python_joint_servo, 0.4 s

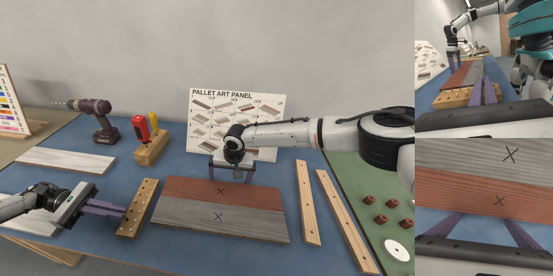R joints 89 14 -118 72 90 -59 69, 557 -88 16, 15 -2 -99, 14 99 1, 128. L joints 50 56 -88 53 -12 93 -130, 395 264 72, -14 -98 -15, -99 14 -1, 6. Torso joints 377. Base. Head 0 40. Camera 155 0 575, 77 0 -64, 0 -100 0
right.servo_j([1.557, 0.237, -2.068, 1.257, 1.572, -1.029, 1.200])
right.gripper.move(0.128)
left.servo_j([0.873, 0.970, -1.543, 0.932, -0.218, 1.623, -2.276])
left.gripper.move(0.006)
torso.move(0.377)
base.move(0.000, 0.000, 0.000)
head.move(-0.001, 0.699)

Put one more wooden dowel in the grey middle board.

right.servo_j([1.556, 0.236, -2.068, 1.257, 1.573, -1.031, 1.194])
left.servo_j([1.000, 1.061, -1.584, 1.228, -0.370, 1.450, -2.273])
left.gripper.move(0.000)
head.move(-0.002, 0.699)
